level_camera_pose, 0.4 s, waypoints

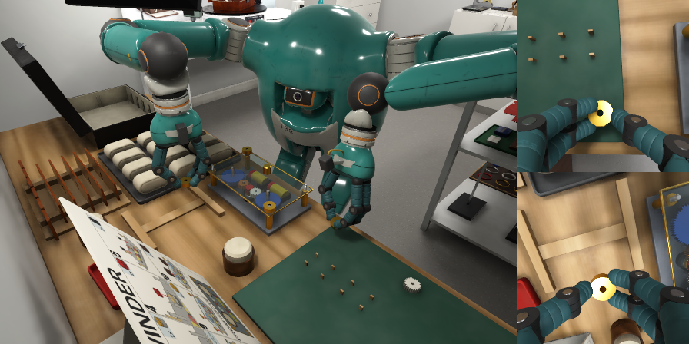R -145 380 530, 1 100 1, 88 -1 47, 13, tips 0 -18 145, 12 13 146, -12 12 146. L 149 437 479, -15 95 -26, -56 14 82, 12, tips 0 15 145, 12 -13 146, -12 -14 147. Base. Camera 1291, 0 57 82, 100 1 0
R464595383501600501588499547013t500500500i500500500m500500500 L537609370485595474444514582012t500500500i500500500m500500500 B500500500

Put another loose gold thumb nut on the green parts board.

R459597368501600500592499461000t500519492i500482492m500485493 L538616370480593470443514581000t500491497i500505499m500510496
